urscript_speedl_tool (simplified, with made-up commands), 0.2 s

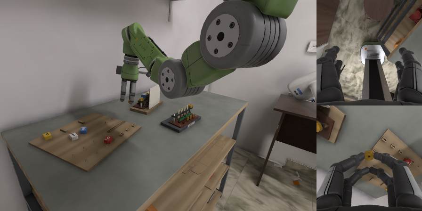R -121 248 670, -13 99 -1, 19 1 -98, 15, tips 18 -16 146, 18 15 146, -18 6 143, -18 -6 143. L -255 166 66, 0 100 0, 16 0 99, 126, tips 18 74 147, 18 -74 147, -18 -74 147, -18 74 147. Base. Camera 357, 2 37 93, 100 -6 0

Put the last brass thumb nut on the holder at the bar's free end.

right: speedl(in_tool([0.160, 0.093, -0.028, -0.20, -0.03, -1.56]), a=5)
right: rq_move(254)
right: set_thumb([0.000, 0.000, 0.000])
right: set_index([0.000, 0.000, 0.000])
right: set_middle([0.000, 0.000, 0.000])
right: set_ring([0.000, 0.000, 0.000])
left: speedl(in_tool([0.000, 0.000, 0.000, 0.00, 0.00, 0.00]), a=5)
left: rq_move(0)
left: set_thumb([0.000, 0.000, 0.000])
left: set_index([0.000, 0.000, 0.000])
left: set_middle([0.000, 0.000, 0.000])
left: set_ring([0.000, 0.000, 0.000])
set_base([0.000, 0.000, 0.00])
